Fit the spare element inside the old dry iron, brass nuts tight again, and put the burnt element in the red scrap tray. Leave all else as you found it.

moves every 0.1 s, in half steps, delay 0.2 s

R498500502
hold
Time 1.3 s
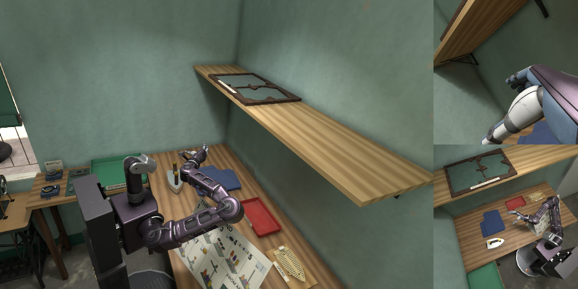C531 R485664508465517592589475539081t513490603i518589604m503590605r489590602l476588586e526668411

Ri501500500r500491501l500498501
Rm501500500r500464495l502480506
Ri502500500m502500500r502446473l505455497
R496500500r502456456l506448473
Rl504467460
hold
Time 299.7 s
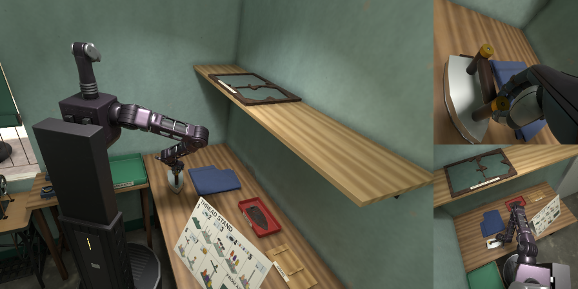C531 R456728538500600500546500589019t513523604i520555605m505554606r492536547l482535543e489638493

R498498500502394500500t500494500i500506500m500507500r500500503l500499503
R498498500500382500500t500496500i500503500m501505500r500499503
R498498500500380500500m501502500r500500504l501498505
R500498500500380500500r500499504l500500503
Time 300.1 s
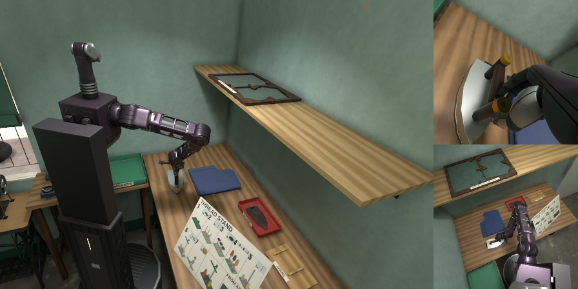C531 R456728538500600501487499599030t513518604i520561605m505561606r492535549l481534544e491631488

R500498500500380500500r500500503l500500503
R498498502498380500500
R498498502498380500500t500501500r500500502
R498498502500380500500
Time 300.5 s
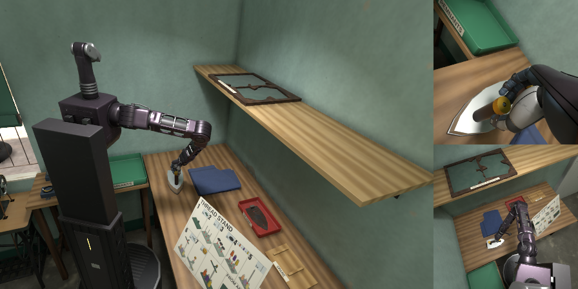C531 R456728538500600501419499558032t513517604i520561605m506561606r492535553l481534548e491630493

R496500500500380500500l501500501
R496500502500382500500r500499501
R496500502498380498500
R496498502498380498500l500499501
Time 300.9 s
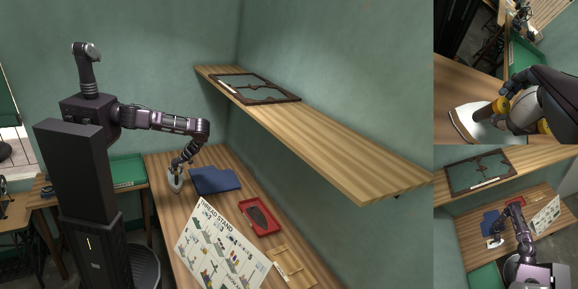C531 R456728537499600501402499480031t513518604i520561605m506561606r492534555l482534549e488633507

R496498500500382498500
R496498500500380500500
R496500500500380500500
R496500500500380500500e467496560
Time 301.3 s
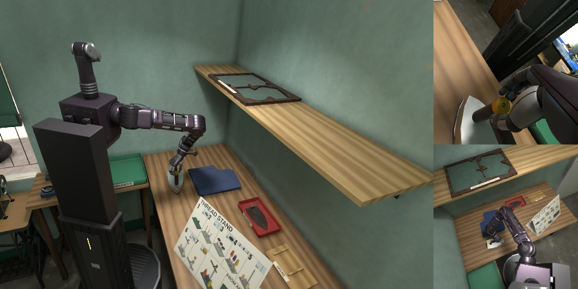C531 R456728538500600500447500415031t513518604i520561605m506561606r492534555l482533550e482635521

R494500501500384498500
R496498500500398498500
R496498500500416500500
R496500500500448500500
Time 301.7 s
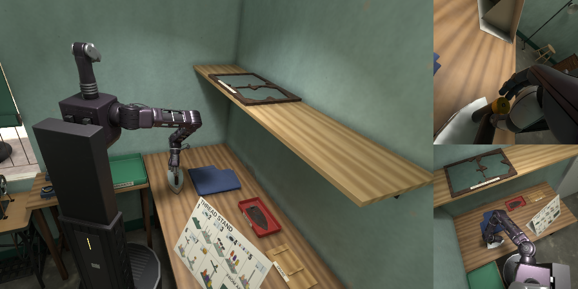C531 R456728538500600500525500403031t513518604i520561605m506561606r492534555l482533550e476634531

R496500498
R498500498
hold
hold
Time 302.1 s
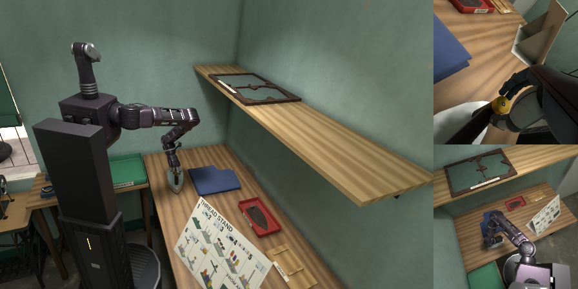C531 R456728538500600500553500415031t513518604i520561605m506561606r492534555l482533550e475634533

Rt500505500i500495500m500494500
hold
Rt500505500i500495500m500494500
Rt500504500i500495500m500494499
Rt500499500i500495500m500494499
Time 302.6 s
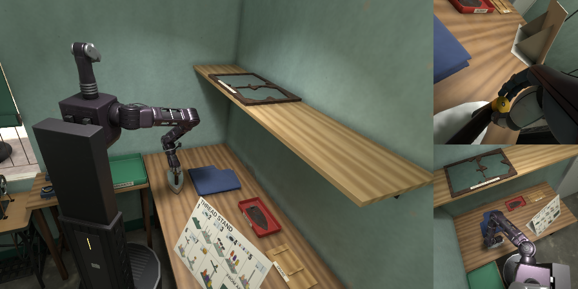C531 R456728538500600500553500415022t513522605i520556605m506556606r492534555l482533550e475634533

Rt500502499i500499499m500498499
Rt500508498i499498499m500497498r500500499l500500499
Rt501514496i499496498m499495497r500500497l501500498
R498498500500514500500t501514496i499494498m499494497
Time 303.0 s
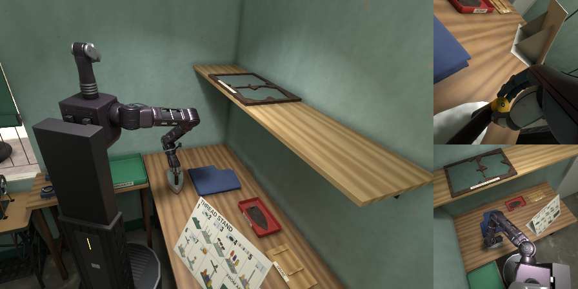C531 R456728538500600500553500415020t513522604i520555605m506554605r492534555l482533550e475634533

R498498498500540500500m499493498l501500498
R498498498500572500500t501512497r500500498l501500498
R498498496500598500500m500493498r500500498
R498498496500614500500r500500498l500500498e527502457
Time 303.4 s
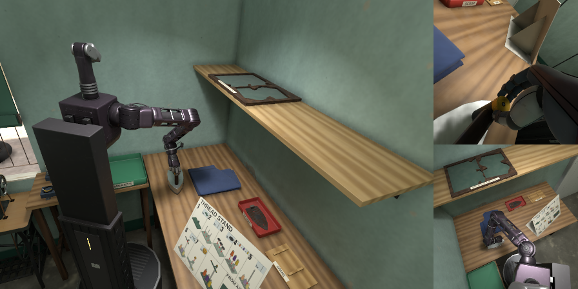C531 R456728538500600500531500405018t513524604i520554605m505554605r492534552l483533548e476634531

R498498498500618500500
R498498498500620500500r500500498l500500498
R498500498500620500500
R498500498500622500500
